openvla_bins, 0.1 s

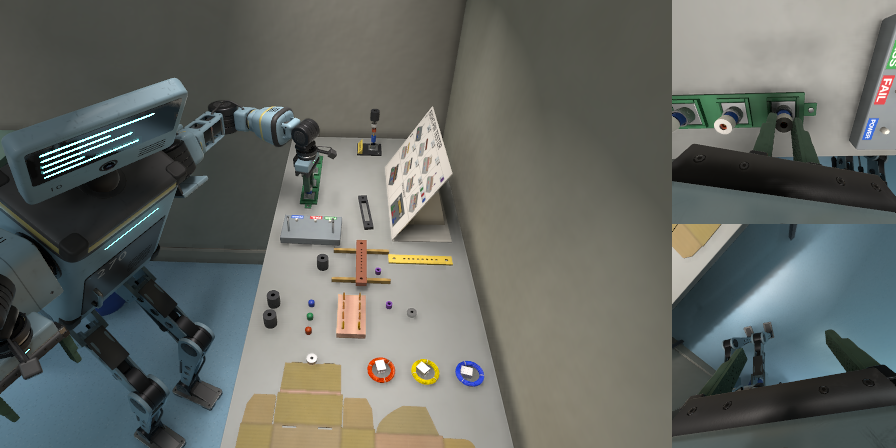R -495 270 771, 0 76 65, -45 58 -67, 110. L -94 -132 1575, 1 76 65, -30 63 -72, 22. Base. Camera 983, 0 -76 -65

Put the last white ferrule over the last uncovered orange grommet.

128 128 128 128 128 128 255 128 127 127 127 128 128 78 128 128 128
